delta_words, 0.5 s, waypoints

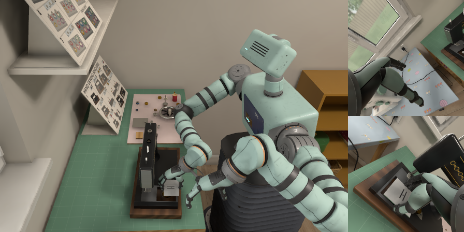R 18 885 730, 0 100 2, -100 0 0, 55, tips 13 7 105, 20 74 105, 6 75 105. L 108 623 473, 0 100 0, 98 0 18, 81, tips 13 10 103, 18 -89 104, 3 -90 105. Base. Camera 966, 2 59 81, 100 -3 0

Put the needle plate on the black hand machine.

R left 2 down 7 near 8 tipnear 1 close 14t501519498i499489500m500491499 L right 0 B500500500
